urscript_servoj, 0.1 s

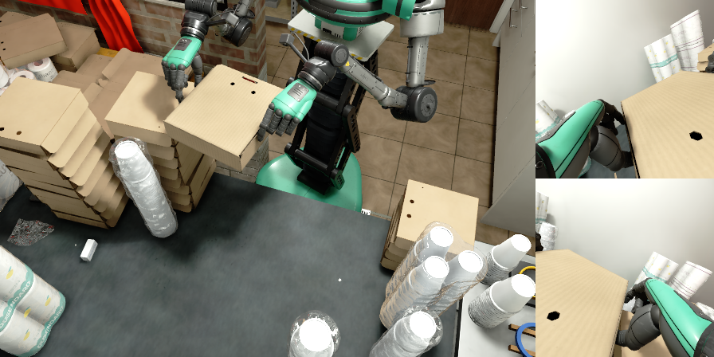R joints 25 13 -12 120 19 -78 20, 536 -112 447, 36 28 -89, 91 9 39, 33, tips 15 14 124, 15 80 126, 6 43 74, -10 40 66, -21 38 59. L joints 27 25 -23 126 12 -81 43, 514 114 446, 40 -21 -89, -92 -8 -39, 33, tips 15 -14 125, 15 -80 125, 6 -43 74, -10 -40 66, -21 -39 60. Torso joints 445. Base. Camera 1018 492 1192, -44 -34 -83, -59 81 -2
servoj([0.4443, 0.2299, -0.2098, 2.0874, 0.3346, -1.3668, 0.3500]) # right
rq_move(168) # right
set_thumb([0.015, 0.014, 0.124]) # right
set_index([0.015, 0.080, 0.126]) # right
set_middle([0.006, 0.043, 0.074]) # right
set_ring([-0.010, 0.040, 0.066]) # right
set_little([-0.021, 0.038, 0.059]) # right
servoj([0.4755, 0.4373, -0.4052, 2.1984, 0.2056, -1.4151, 0.7546]) # left
rq_move(168) # left
set_thumb([0.015, -0.014, 0.125]) # left
set_index([0.015, -0.080, 0.125]) # left
set_middle([0.006, -0.043, 0.074]) # left
set_ring([-0.010, -0.040, 0.066]) # left
set_little([-0.021, -0.039, 0.060]) # left
set_torso([0.445])
set_base([0.000, 0.000, 0.0000])

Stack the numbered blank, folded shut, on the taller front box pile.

servoj([0.4466, 0.2270, -0.2142, 2.0837, 0.3298, -1.3659, 0.3533]) # right
rq_move(170) # right
set_thumb([0.018, 0.015, 0.124]) # right
set_middle([0.006, 0.044, 0.074]) # right
set_ring([-0.010, 0.040, 0.065]) # right
servoj([0.4750, 0.4364, -0.4049, 2.1956, 0.2053, -1.4114, 0.7563]) # left
rq_move(169) # left
set_thumb([0.017, -0.015, 0.125]) # left
set_middle([0.005, -0.043, 0.074]) # left
set_ring([-0.010, -0.040, 0.067]) # left
set_base([-0.003, -0.002, -0.0169])
